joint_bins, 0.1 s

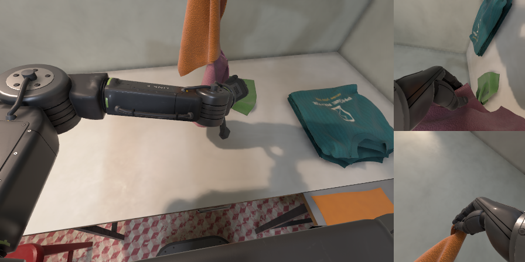R joints 130 46 -97 119 31 -63 86, 555 -97 1391, 85 14 -50, 49 9 87, 0, tips 10 38 104, 18 43 106, 1 43 107, -10 35 100, -23 41 91. L joints 88 5 -101 101 20 -57 42, 514 -174 1013, 68 -1 -74, -27 93 -26, 9, tips 13 -26 104, 18 -46 106, 4 -48 105, -10 -48 102, -24 -48 92. Torso joints 739. Base. Head -9 54. Camera 126 -12 1399, 57 -9 -81, -15 -99 0

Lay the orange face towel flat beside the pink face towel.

128 128 128 128 128 128 128 0 128 128 128 128 128 128 128 128 128 128 128 128 128 128 128 128 128 128 128 128 128 128 0 128 127 128 128 129 127 128 129 128 128 129 128 128 129 128 128 128 128 128 128 128
